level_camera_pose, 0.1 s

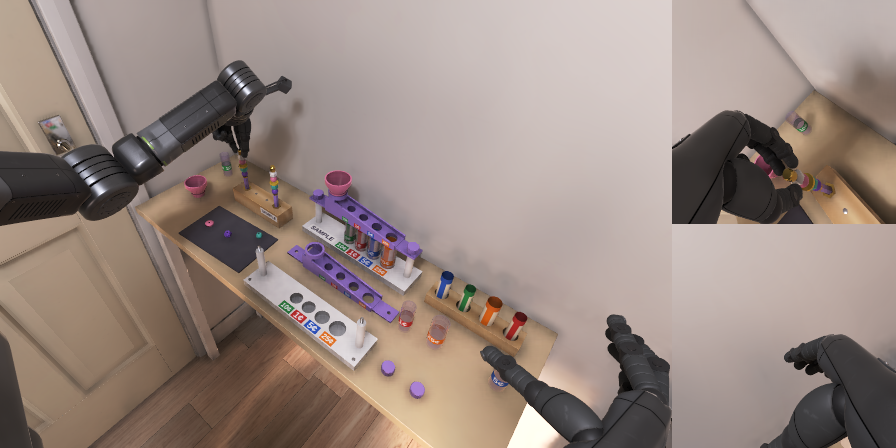R 213 323 185, -4 29 96, 96 -24 11, 96, tips 15 -12 123, 21 106 124, 4 106 125, -13 107 122, -28 104 102. L -221 497 793, 0 100 0, 59 0 -81, 15, tips 16 -32 124, 24 -62 126, 6 -62 125, -10 -40 66, -21 -39 59. Base. Camera 659, 1 68 73, 100 -2 0
R553581296496529596596476511096t500500500i500500500m500500500r500500500l500500500 L445624448500600500559500419015t500500500i500500500m500500500r500500500l500500500 B500500500

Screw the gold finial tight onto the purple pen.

L445624448500600500554500416006t500496500i500506500m500503500l501500499
